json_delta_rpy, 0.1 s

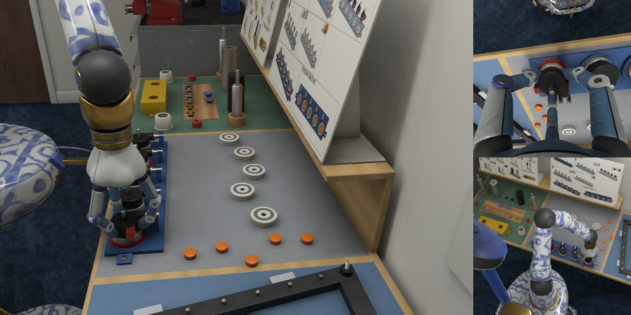R 378 -143 42, 0 -1 -100, 61 79 -1, 40, tips 0 -27 146, 24 14 146, -25 15 146. Base. Camera 490 -719 479, 12 86 -49, 99 -13 1

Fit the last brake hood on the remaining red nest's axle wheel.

{"arm": {"position": {"x": 0.3, "y": -0.1, "z": -0.6}, "grip": 0.18}}
